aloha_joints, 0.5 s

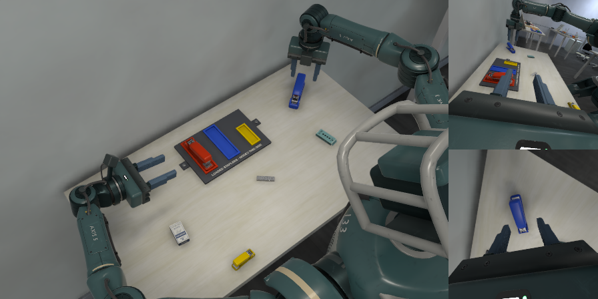R joints 98 33 -106 49 -77 85 68, 614 -322 92, 0 0 -100, -79 -61 0, 56. L joints 78 54 -87 67 -12 77 -97, 534 216 166, -2 -98 -18, -100 2 0, 44. Torso joints 256. Base. Camera -68 467 1124, 47 -34 -81, -59 -81 -1
[1.365, 0.939, -1.525, 1.163, -0.213, 1.344, -1.693, 0.40, 1.702, 0.568, -1.853, 0.854, -1.349, 1.486, 1.178, 0.51, 0.256, 0.000, 0.000, 0.000]

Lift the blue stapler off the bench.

[1.365, 0.939, -1.525, 1.163, -0.213, 1.345, -1.693, 0.40, 1.701, 0.569, -1.854, 0.840, -1.348, 1.487, 1.211, 0.51, 0.256, 0.000, 0.000, 0.000]
